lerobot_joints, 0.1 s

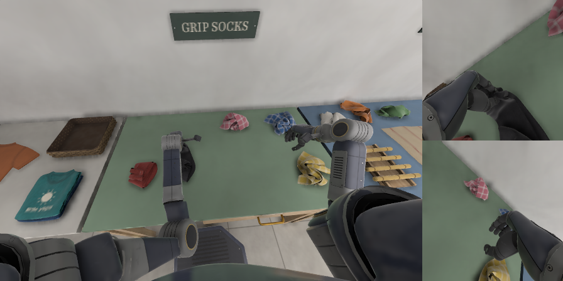R joints 80 36 -50 103 46 -89 -18, 440 -413 983, 0 0 -100, 100 9 0, 33, tips 15 23 124, 21 71 125, 4 71 125, -12 71 122, -28 74 109. L joints -57 30 57 85 -30 -58 6, 572 99 874, 10 1 -100, -99 -12 -10, 0, tips 16 -39 125, 23 -54 127, 4 -51 126, -13 -47 122, -28 -49 109. Torso joints 638. Base. Camera 108 -11 1492, 61 -7 -79, -12 -99 0
{"right_j1.pos": 80.5, "right_j2.pos": 36.4, "right_j3.pos": -49.7, "right_j4.pos": 103.4, "right_j5.pos": 46.3, "right_j6.pos": -88.9, "right_j7.pos": -18.1, "right_grip.pos": 35, "right_thumb_x.pos": 15.1, "right_thumb_y.pos": 22.6, "right_thumb_z.pos": 124.2, "right_index_x.pos": 20.6, "right_index_y.pos": 70.9, "right_index_z.pos": 125.5, "right_middle_x.pos": 3.8, "right_middle_y.pos": 70.8, "right_middle_z.pos": 125.1, "right_ring_x.pos": -12.5, "right_ring_y.pos": 71.2, "right_ring_z.pos": 121.8, "right_little_x.pos": -27.7, "right_little_y.pos": 73.7, "right_little_z.pos": 109.3, "left_j1.pos": -56.7, "left_j2.pos": 30.5, "left_j3.pos": 57.3, "left_j4.pos": 84.5, "left_j5.pos": -29.7, "left_j6.pos": -58.3, "left_j7.pos": 6.1, "left_grip.pos": 0, "left_thumb_x.pos": 16.3, "left_thumb_y.pos": -39.4, "left_thumb_z.pos": 124.7, "left_index_x.pos": 23.5, "left_index_y.pos": -54.0, "left_index_z.pos": 126.6, "left_middle_x.pos": 3.6, "left_middle_y.pos": -51.4, "left_middle_z.pos": 126.0, "left_ring_x.pos": -12.7, "left_ring_y.pos": -47.3, "left_ring_z.pos": 122.0, "left_little_x.pos": -27.8, "left_little_y.pos": -49.0, "left_little_z.pos": 109.3, "t1.pos": 638.3, "forward.pos": 0.0, "left.pos": 0.0, "turn_left.pos": 0.0}

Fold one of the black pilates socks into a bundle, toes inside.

{"right_j1.pos": 80.5, "right_j2.pos": 36.3, "right_j3.pos": -49.7, "right_j4.pos": 103.5, "right_j5.pos": 46.2, "right_j6.pos": -88.9, "right_j7.pos": -18.1, "right_grip.pos": 34, "right_thumb_x.pos": 14.6, "right_thumb_y.pos": 22.1, "right_thumb_z.pos": 123.8, "right_index_x.pos": 20.5, "right_index_y.pos": 71.5, "right_index_z.pos": 124.6, "right_middle_x.pos": 3.8, "right_middle_y.pos": 70.7, "right_middle_z.pos": 125.0, "right_ring_x.pos": -12.7, "right_ring_y.pos": 71.8, "right_ring_z.pos": 122.0, "right_little_x.pos": -27.5, "right_little_y.pos": 73.0, "right_little_z.pos": 109.4, "left_j1.pos": -60.7, "left_j2.pos": 25.4, "left_j3.pos": 57.8, "left_j4.pos": 89.8, "left_j5.pos": -26.1, "left_j6.pos": -57.6, "left_j7.pos": 6.2, "left_grip.pos": 0, "left_thumb_x.pos": 19.0, "left_thumb_y.pos": -73.4, "left_thumb_z.pos": 107.4, "left_index_x.pos": 18.9, "left_index_y.pos": -33.4, "left_index_z.pos": 117.3, "left_middle_x.pos": 4.5, "left_middle_y.pos": -40.8, "left_middle_z.pos": 120.4, "left_ring_x.pos": -12.7, "left_ring_y.pos": -47.4, "left_ring_z.pos": 121.9, "left_little_x.pos": -27.7, "left_little_y.pos": -49.7, "left_little_z.pos": 109.3, "t1.pos": 638.3, "forward.pos": 0.0, "left.pos": -0.1, "turn_left.pos": 0.0}
